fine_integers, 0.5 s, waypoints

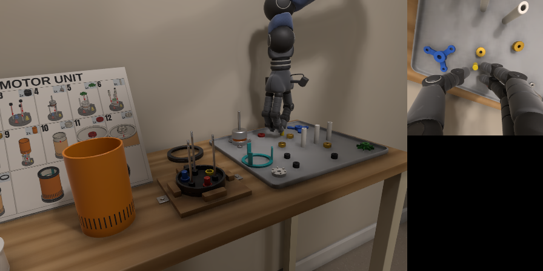R 585 -455 41, -1 0 -100, 1 100 0, 19, tips 0 -22 177, 15 20 178, -15 20 178. Base. Camera 163 308 307, 68 -66 -32, -71 -70 -7
58461,-45460,4088,-97,-31291,50,1949,0,-2190,17691,1517,2017,17786,-1517,2001,17838,0,0,0

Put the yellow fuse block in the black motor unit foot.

58409,-45519,3599,-94,-31306,61,849,0,-1548,17691,1517,1617,17786,-1517,1451,17838,0,0,-3
